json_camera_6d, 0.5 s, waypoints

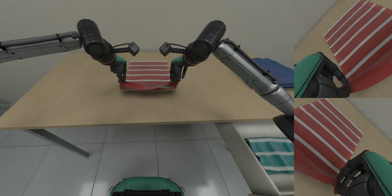R 125 -79 452, 0 71 71, -11 -70 70, 2, tips 16 41 122, 21 58 125, 4 57 124, -12 53 122, -27 55 109. L -111 -82 455, -1 71 71, -13 70 -70, 0, tips 15 -38 123, 16 -56 124, 7 -45 62, -10 -43 56, -22 -42 51. Base. Head 0 35. Camera 1198, 0 -66 -75
{"right": {"position": [0.125, -0.079, 0.452], "rotation": [-0.994, 0.073, -0.076, -0.106, -0.704, 0.702], "gripper": 0.002, "thumb": [0.016, 0.041, 0.122], "index": [0.021, 0.058, 0.125], "middle": [0.004, 0.057, 0.124], "ring": [-0.012, 0.053, 0.122], "little": [-0.027, 0.055, 0.109]}, "left": {"position": [-0.111, -0.082, 0.455], "rotation": [0.991, 0.097, -0.087, -0.130, 0.700, -0.702], "gripper": 0.000, "thumb": [0.015, -0.038, 0.123], "index": [0.016, -0.056, 0.124], "middle": [0.007, -0.045, 0.062], "ring": [-0.010, -0.043, 0.056], "little": [-0.022, -0.042, 0.051]}, "base": [0.000, 0.000, 0.000], "head": [0.000, 0.612]}

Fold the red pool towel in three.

{"right": {"position": [0.126, -0.118, 0.468], "rotation": [-0.994, 0.077, -0.077, -0.109, -0.682, 0.723], "gripper": 0.000, "thumb": [0.016, 0.050, 0.119], "index": [0.020, 0.051, 0.123], "middle": [0.004, 0.055, 0.123], "ring": [-0.012, 0.054, 0.122], "little": [-0.027, 0.056, 0.109]}, "left": {"position": [-0.111, -0.120, 0.471], "rotation": [0.991, 0.101, -0.094, -0.137, 0.681, -0.719], "gripper": 0.000, "thumb": [0.016, -0.052, 0.118], "index": [0.019, -0.043, 0.119], "middle": [0.007, -0.045, 0.063], "ring": [-0.011, -0.043, 0.056], "little": [-0.021, -0.042, 0.051]}, "base": [0.000, 0.000, 0.000], "head": [0.000, 0.612]}
